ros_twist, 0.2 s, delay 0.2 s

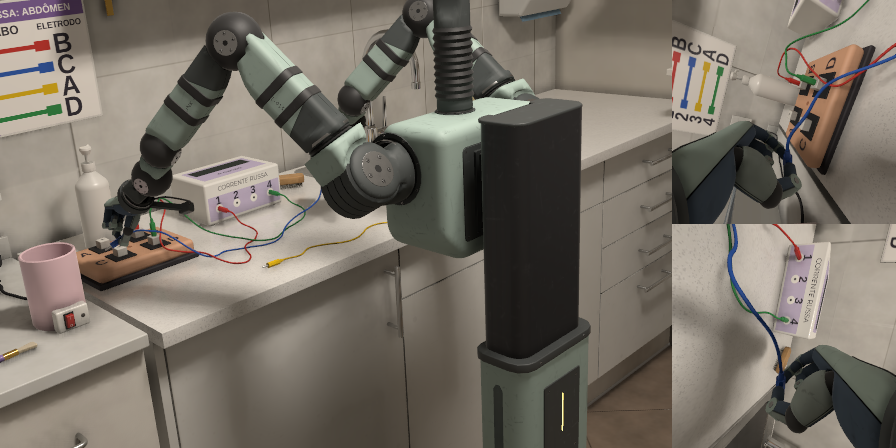R 573 -161 95, 29 -62 -73, 89 46 -3, 2, tips 15 28 90, 15 48 91, 6 38 53, -9 36 46. L 535 424 97, 25 30 -92, -96 20 -19, 2, tips 14 -28 90, 15 -48 91, 6 -38 53, -8 -36 46. Base. Camera -864 1077 614, 72 -62 -33, -67 -74 -8

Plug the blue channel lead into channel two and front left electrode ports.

right_twist: {linear: {x: 0.038, y: 0.094, z: 0.033}, angular: {x: 0.03, y: 0.05, z: 0.64}}
right_gripper: {position: 0.000}
right_thumb: {thumb_x: 0.000, thumb_y: 0.000, thumb_z: 0.000}
right_index: {index_x: 0.000, index_y: 0.000, index_z: 0.000}
right_middle: {middle_x: 0.000, middle_y: 0.000, middle_z: 0.000}
right_ring: {ring_x: 0.000, ring_y: 0.000, ring_z: 0.000}
left_twist: {linear: {x: 0.019, y: 0.010, z: 0.043}, angular: {x: -0.53, y: -0.05, z: 0.37}}
left_gripper: {position: 0.000}
left_thumb: {thumb_x: 0.000, thumb_y: 0.000, thumb_z: 0.000}
left_index: {index_x: 0.000, index_y: 0.000, index_z: 0.000}
left_middle: {middle_x: 0.000, middle_y: 0.000, middle_z: 0.000}
left_ring: {ring_x: 0.000, ring_y: 0.000, ring_z: 0.000}
cmd_vel: {linear: {x: 0.000, y: 0.000}, angular: {z: 0.00}}
